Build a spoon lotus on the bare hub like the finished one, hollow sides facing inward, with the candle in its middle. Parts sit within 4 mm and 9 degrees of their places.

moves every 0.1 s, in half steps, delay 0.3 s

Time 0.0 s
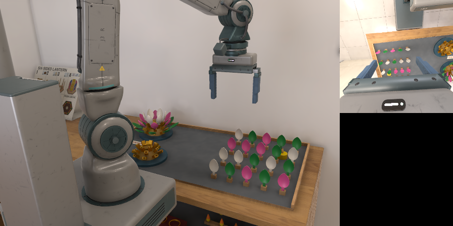C520 R539568452499600500414499552110e462477423

hold
B495500500
B482500500
B467500500
B459500499
B462500499
B476500499
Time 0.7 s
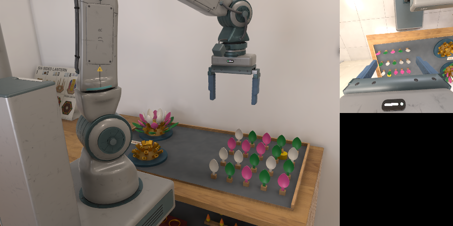C520 R537568449499600500414499552110e461477420

hold
hold
hold
hold
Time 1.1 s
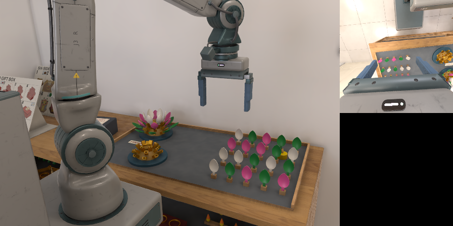C520 R529568436499600500414499552110e453477407

hold
hold
hold
R500508500e500508500
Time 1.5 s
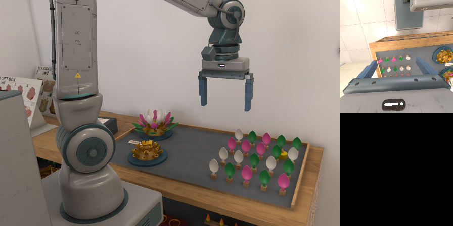C520 R530568437499600500415499552110e453477408

R500524500e500524500
R500540500e500538500
R500550500e502544502
R500554500e502544502
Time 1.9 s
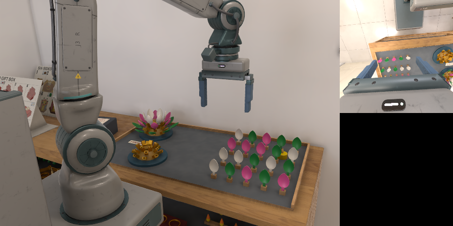C520 R530569437499600500415499552110e453478408

R500548500e500544500
R500542500e500544500
R500540500e500542500
R500540500e500542500
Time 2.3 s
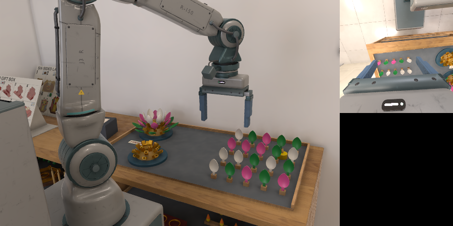C520 R530580437499600500415499552110e454487408

R500538500e498542500
R500532500e496542499
R500518500e496530499
hold
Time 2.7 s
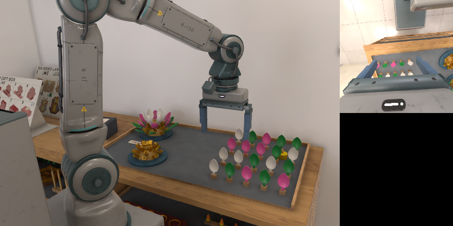C520 R530589437499600500415499552110e454496408

hold
hold
hold
R500502500500500500460
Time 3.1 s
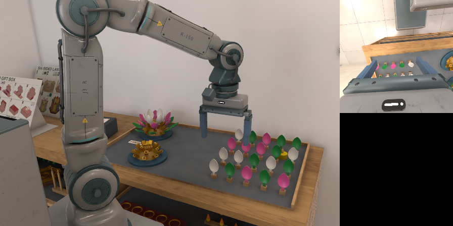C520 R530592437499600500415499552110e453502408

R505502503500500500460
R513506512500502500460
R528514529502504500460
R549522547504504497471
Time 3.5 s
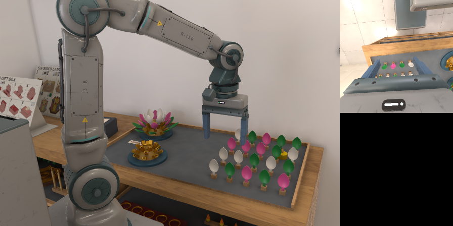C520 R530592437499600500415499552077e453502408

R569530565505506497500
R580536579505508497500
R585538584505508495500e584532562
R587538586505508495500
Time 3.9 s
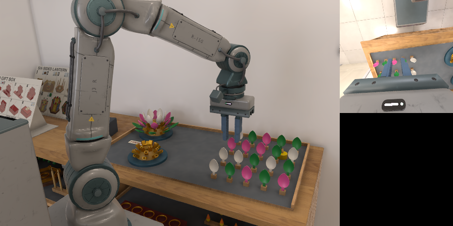C520 R537596444500600502416499554023e460503411

R587538586505508495500
R589540584507508494500
R589538584507508494500
R587536584507508494500
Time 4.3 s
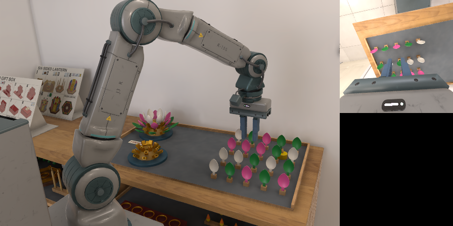C520 R555604462503600505419499559023e478509423

R587538586505508495500
R589538584505510495500
R589538584505510493500
R586536580507508492500
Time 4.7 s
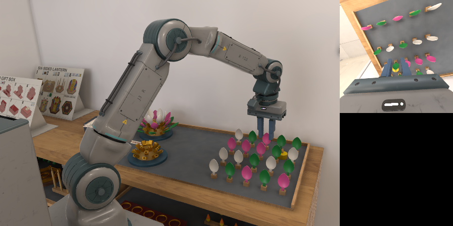C520 R574612480506599508423499564023e494521435

R574536572505506495500
R561532557505506495500
R538526537
R520518518502502498500
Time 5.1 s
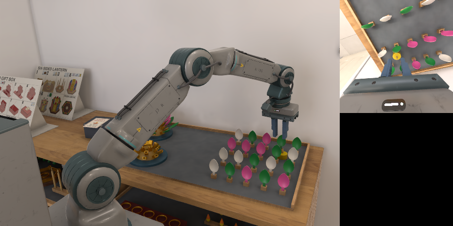C520 R592620497510599511427500568023e509540447

R508514507
R504510501
R500504500
R500502498
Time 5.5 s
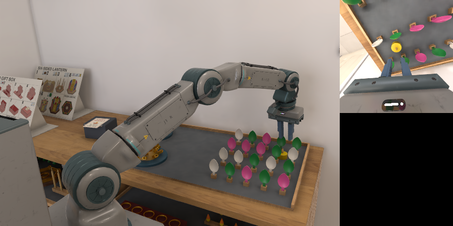C520 R599625504512599512429500570023e517555452

hold
hold
hold
R498502498
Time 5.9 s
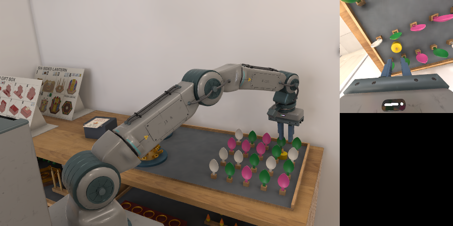C520 R599627504512599512429500570023e517556452

R493506497
R491516494
R488526492
R489532494
R491532496
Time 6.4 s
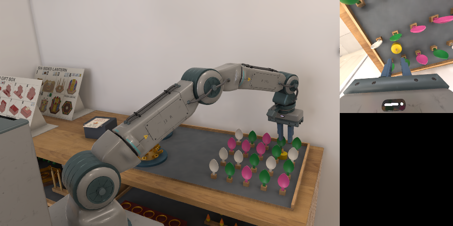C520 R598628503512598512429500570023e516555452

R495532497
R500530498500500500496
R502520500
R500510500500500500497
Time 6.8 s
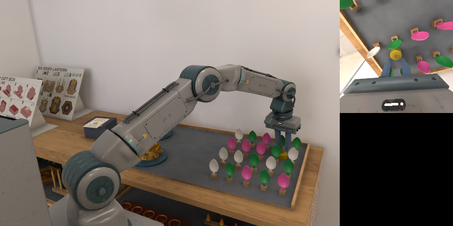C520 R596634502512599512429500570023e515553452

R500504500
hold
R500500500500500500496
hold
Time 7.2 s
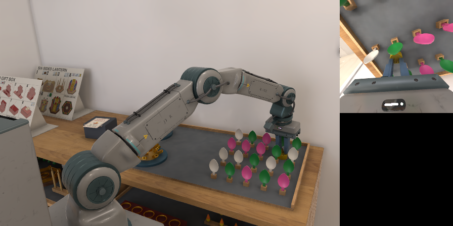C520 R596638502512599512429500570016e516555452

R500500500500500500497
hold
R500500500500500500497
hold
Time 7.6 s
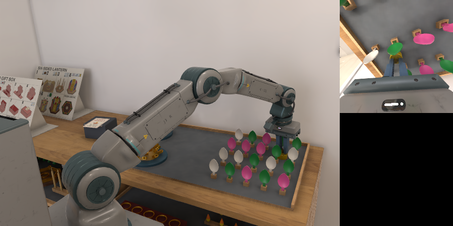C520 R596638502512598512429500570009e516555452

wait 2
R500482500
R498458500
R494422499
R482398502
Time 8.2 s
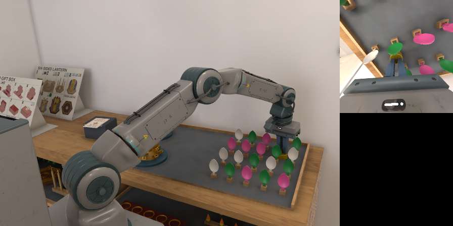C520 R596638502512599512429500570008e516555452

R456406505500502500500
R428432507500504500500
R400458513500506500500
R382474514500508500500
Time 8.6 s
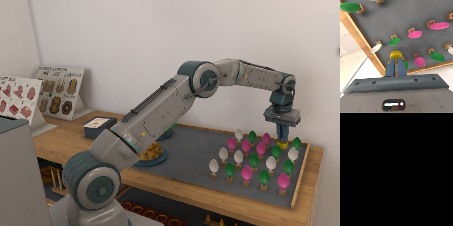C520 R595624502512598512429500570008e513549451

R372482514500508500500
R372484514500506502500
R374488512498506502500
R374492514498508500500
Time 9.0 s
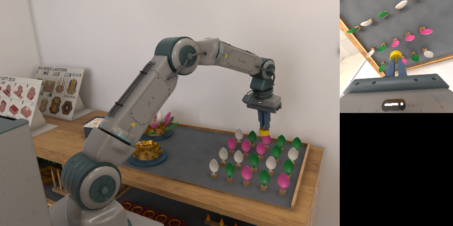C520 R579614504513598512431500573008e498531449

R373496516500508500500
R372498514500506502500
R372500514500506502500
R372502514498508500500
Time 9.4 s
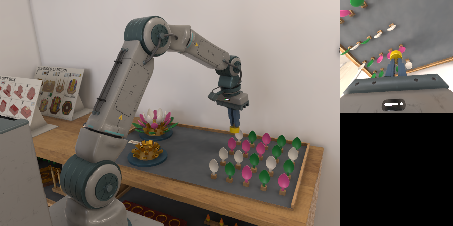C520 R549610508514598511436501577008e480518446

R372506514498508500500
R372510514500508502500
R372514514500506502500
R372516514500506502500
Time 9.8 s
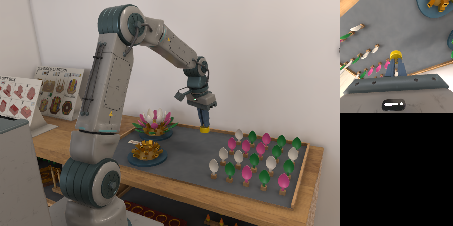C520 R521610511515598510440501580008e465511442

R375520516500508500500
R378522513500508500500
R392522512498506502500
R414520510500504502500
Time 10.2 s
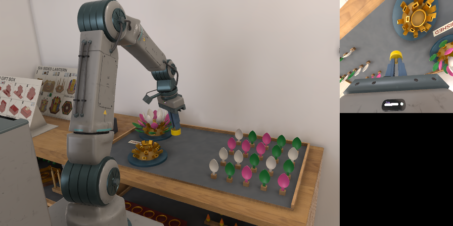C520 R494613514515598509444500583008e455508440

R446518505
R472514502500502500500
R490510502
R498508502
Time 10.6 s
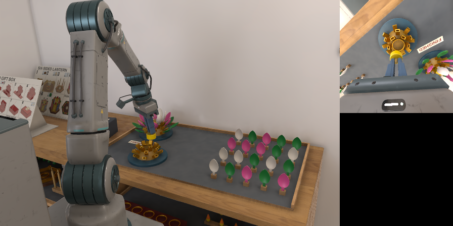C520 R472618516515598508448501586008e448508441

R500506500
hold
R500502500
hold
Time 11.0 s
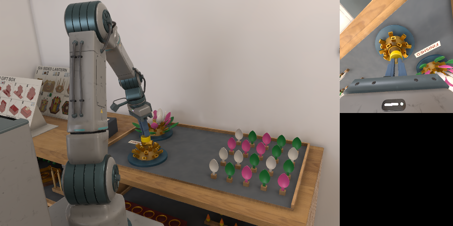C520 R468620517516598508449501586008e446509442

hold
hold
R501502496
R502506491
R503514493
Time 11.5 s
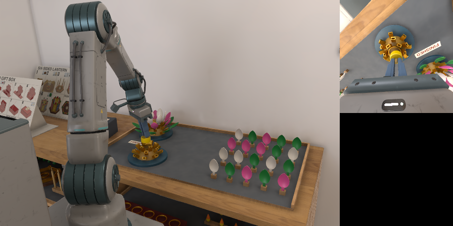C520 R468621517515598508449501586008e447509443

R502518498
R502518502
R500514500
R500514500
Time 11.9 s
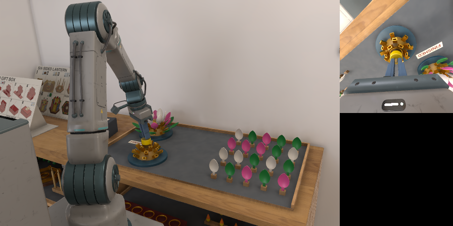C520 R468623516515598508449501586008e447509443

R500514500
R500510500
R500506500
hold
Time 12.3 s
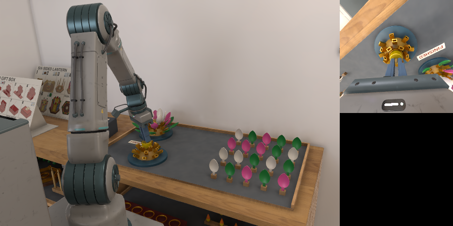C520 R468625516515598508449501586008e447510445

R500502500
hold
hold
R500500500500500500512
hold
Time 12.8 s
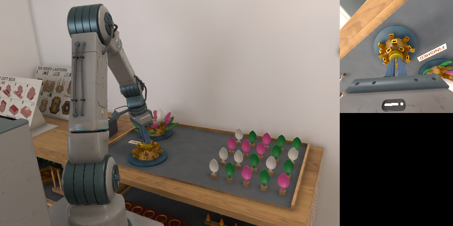C520 R468627516516598508449501586008e447511446

hold
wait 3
R500496498
R498492498
R498490498
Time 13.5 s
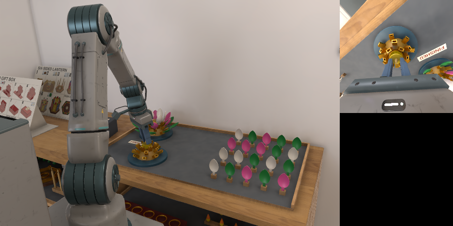C520 R468627516516598508449501586020e447511446

R498492498502500502540
R498496498502500502540
R500498498500500500540
R500498500500498500537
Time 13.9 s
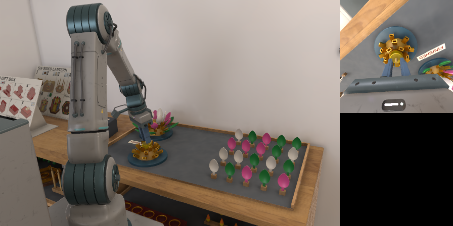C520 R468626516515598508449501586020e447510445

hold
R500500500500500500500
hold
hold
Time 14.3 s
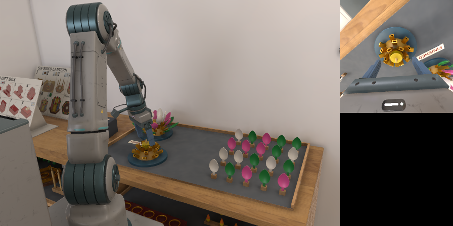C520 R468625515515598509448500586090e447510444

hold
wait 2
R502506500
R502514498
R502522498
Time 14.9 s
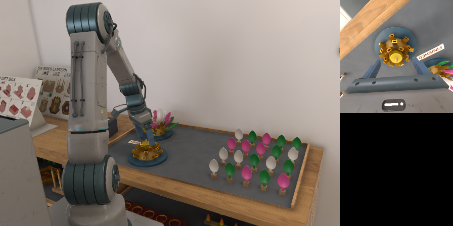C520 R468625516515598509448500586090e447510444

R500524500500500500494
R500520500
R500514500
R500508500
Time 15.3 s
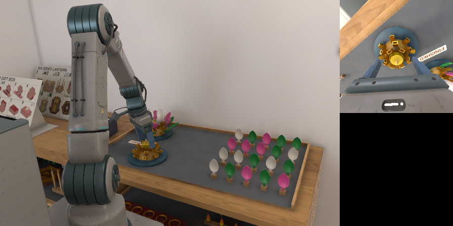C520 R468628515515598509448500586090e447511446

hold
R500500500
R500498500500500500493
hold
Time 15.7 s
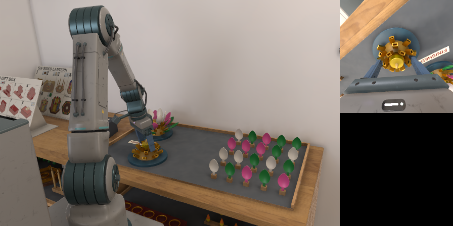C520 R468631515515598509449500586084e447512448

R500500500500500500493
hold
hold
hold
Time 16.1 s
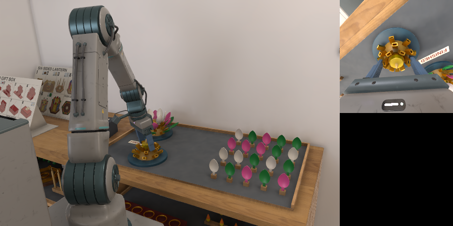C520 R468631515515598509449500586077e447512448

R502500498500500500493
R503498493
R508498488
R511498483
R510498481
R510498481
R507500486
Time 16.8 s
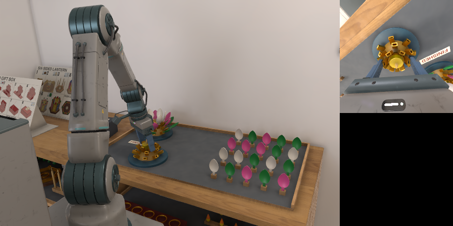C520 R469631514515598509448500586076e447511447

R506500491
hold
hold
hold
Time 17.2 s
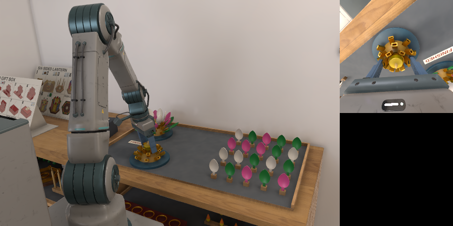C520 R470631511515598509449500586076e448510445

R502500500500502500510
hold
hold
hold
hold
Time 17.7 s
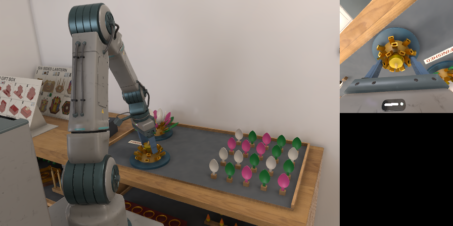C520 R471631511515598509449500586086e448510445

hold
R500480500
R500460500
R500446498
R500446498
R505466495498498500500
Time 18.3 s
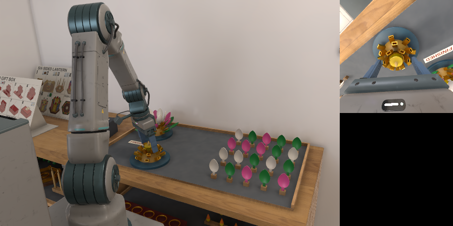C520 R471629511515598509449500586086e448510444

R516488488500496498496
R540500475501494496500
R565500458503490495496
R591502438505486495500
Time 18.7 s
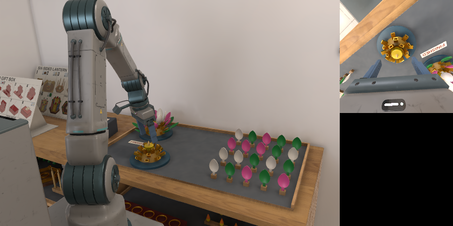C520 R471620510515598509448500586086e448507437

R607502427507484492496
R614502421506482491500
R617500422506482491496
R617500422506482491500
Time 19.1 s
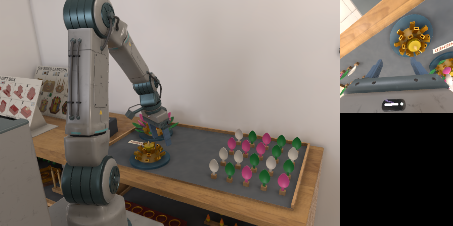C520 R487620500517598513441499581075e451505431

R614502421506482491496
R614502421507482492500
R616500421507480492496
R616500421507480492500
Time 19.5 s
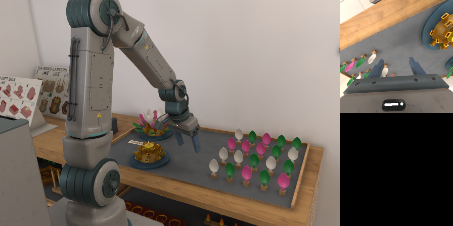C520 R511621483521595521431499573067e456504423

R614502421507480492496
R615502423507482492500
R611502424507482492496
R597508435507484492500
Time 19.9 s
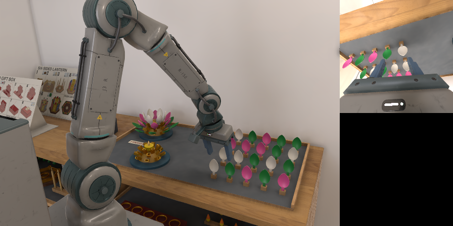C520 R532621469522593528423499564063e465504419

R579518449507486494496
R551526471504490497500
R528530488502496498496
R510522500
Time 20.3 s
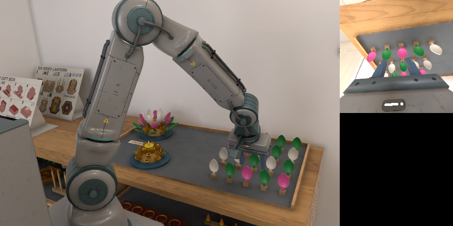C520 R557622452522590537415499553051e479508415

R504514501500500500496
hold
R500502502500500500497
hold
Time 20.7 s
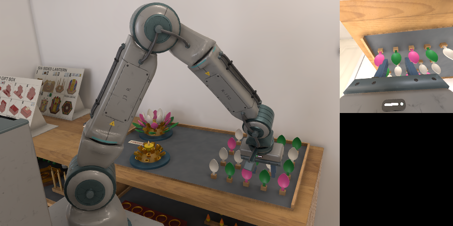C520 R562627449522589539413499550043e488512413

hold
hold
R500504502511500494500
R501508504524500487500
R502512502529500484500
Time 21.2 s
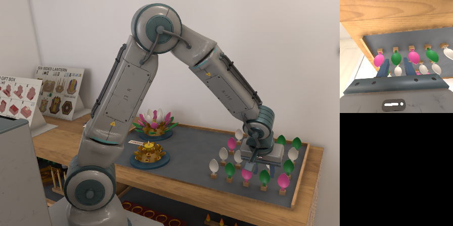C520 R562628450522589539413499550040e489513414

R505514505529498484500
R504516509527498484500
R506514509527500484500
R506512509524500487500
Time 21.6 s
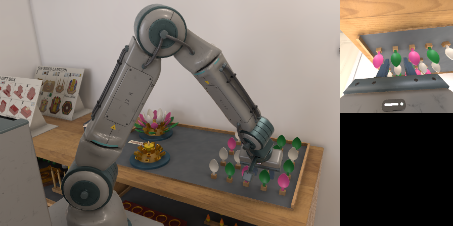C520 R563629450528581551413499550040e492514405

R506510509516500488496
R506508507509500494500
R503504504
hold
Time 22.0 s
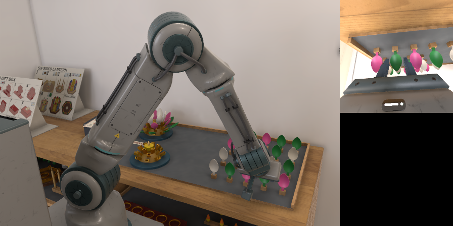C520 R564632452536567565413498549040e499519395

hold
R500500500500500500496
hold
R500500500500500500496
